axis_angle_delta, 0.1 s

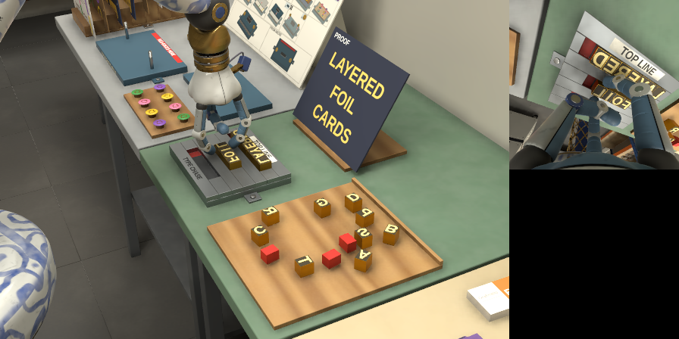R 596 -3 31, 1 0 -100, -40 -91 0, 36, tips 0 28 103, 21 12 147, -22 13 147. Base. Camera -186 -798 689, 62 56 -54, 65 -76 -4

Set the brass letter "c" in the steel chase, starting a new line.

position: 0.0 0.0 0.3; gripper: 3.6; thumb: 0.0 0.0 0.0; index: 0.0 0.1 0.0; middle: -0.1 0.0 0.0
